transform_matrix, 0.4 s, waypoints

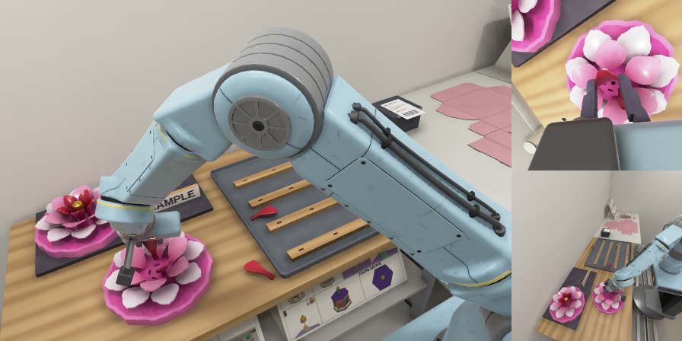R 539 402 95, 45 2 -89, -23 -96 -14, 29. Base. Camera -27 386 615, 74 -32 -59, -45 -89 -8
matrix: 0.863 -0.225 0.451 0.539 -0.264 -0.964 0.024 0.402 0.430 -0.140 -0.892 0.095; gripper: 0.029
base: 0.000 0.000 0.000

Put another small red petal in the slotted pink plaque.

matrix: 0.863 -0.219 0.455 0.540 -0.256 -0.966 0.022 0.405 0.435 -0.136 -0.890 0.086; gripper: 0.021
